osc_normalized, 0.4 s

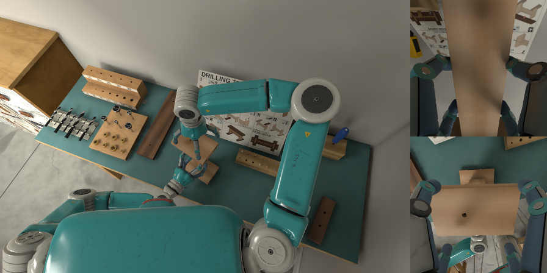R 370 -104 313, 0 1 -100, -100 -8 0, 121, tips 0 -68 123, 70 0 122, 0 66 123, -68 0 123. L 369 -93 139, 79 -62 0, 44 56 -71, 79, tips 0 47 123, 45 0 122, 0 -45 122, -48 0 122. Base. Camera 28 -166 1025, 44 4 -90, -4 -100 -7

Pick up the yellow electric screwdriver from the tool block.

[0.063, -0.344, 0.083, 0.002, 0.000, -0.378, -0.50, 0.000, 0.048, 0.001, -0.097, 0.000, 0.001, 0.000, -0.093, 0.001, 0.087, 0.000, 0.001, 0.000, 0.000, 0.000, 0.000, 0.000, 0.000, -0.02, 0.000, 0.000, 0.000, 0.000, 0.000, 0.000, 0.000, 0.000, 0.000, 0.000, 0.000, 0.000, 0.000, 0.000, 0.000]
